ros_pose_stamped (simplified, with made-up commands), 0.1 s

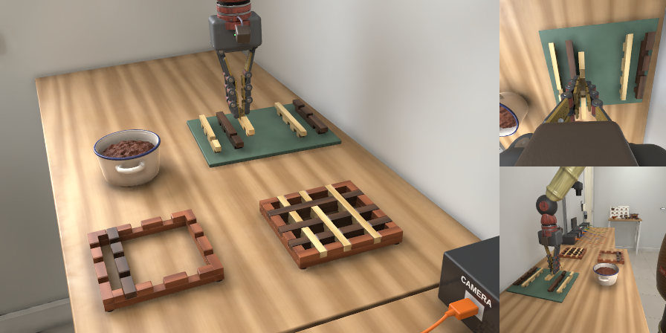R 710 -15 76, 0 0 -100, 94 -33 0, 10. Base. Camera 146 -951 524, 46 75 -47, 84 -55 -5
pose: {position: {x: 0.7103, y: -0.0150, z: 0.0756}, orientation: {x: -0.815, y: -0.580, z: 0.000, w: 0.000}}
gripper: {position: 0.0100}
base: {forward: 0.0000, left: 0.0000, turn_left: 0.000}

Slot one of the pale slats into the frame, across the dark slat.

pose: {position: {x: 0.6610, y: -0.0531, z: 0.0780}, orientation: {x: -0.879, y: -0.478, z: 0.000, w: 0.002}}
gripper: {position: 0.0069}
base: {forward: 0.0003, left: 0.0001, turn_left: 0.000}
